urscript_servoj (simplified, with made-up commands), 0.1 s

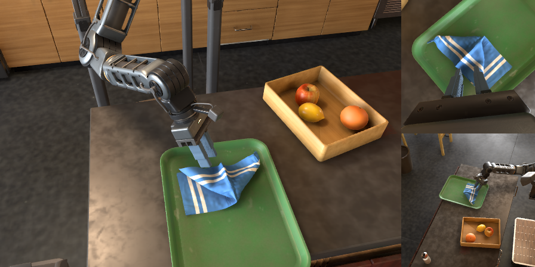R joints 71 37 -81 112 47 -86 156, 821 -32 67, 35 29 -89, 76 -64 9, 28. Torso joints 478. Camera 1357 -230 750, -65 22 -72, 31 95 0
servoj([1.2366, 0.6485, -1.4092, 1.9501, 0.8159, -1.5049, 2.7141])
rq_move(180)
set_torso([0.478])

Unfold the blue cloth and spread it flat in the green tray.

servoj([1.3738, 0.5818, -1.4051, 1.9500, 0.8907, -1.4197, 2.6387])
